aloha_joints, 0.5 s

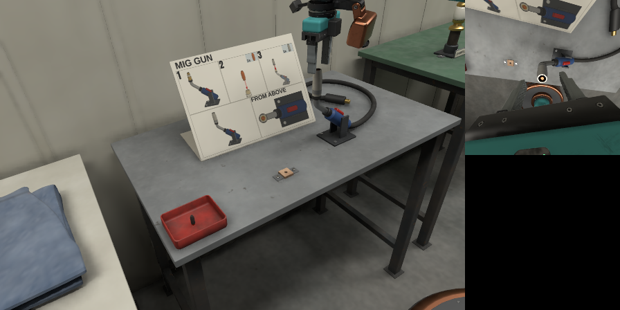R joints -8 3 86 0 91 166, 679 90 258, 0 0 -100, 38 -93 0, 66. Camera 33 687 577, 74 -37 -57, -49 -87 -8
[-0.145, 0.049, 1.509, 0.000, 1.582, 2.901, 0.60]

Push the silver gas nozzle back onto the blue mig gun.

[-0.144, -0.011, 1.438, 0.000, 1.714, 2.899, 0.60]
